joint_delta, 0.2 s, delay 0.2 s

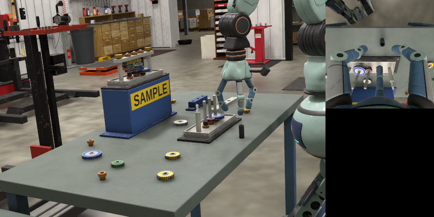R joints -27 5 140 -9 28 -2, 256 136 95, 0 -1 -100, 81 59 0, 65, tips 0 -41 146, 35 20 146, -35 20 146. Torso joints 272. Base. Camera 314 1521 438, 12 -96 -23, -99 -11 -8

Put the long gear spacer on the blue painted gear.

R481526509495465529501t500500500i501500500m500500500 B500500500
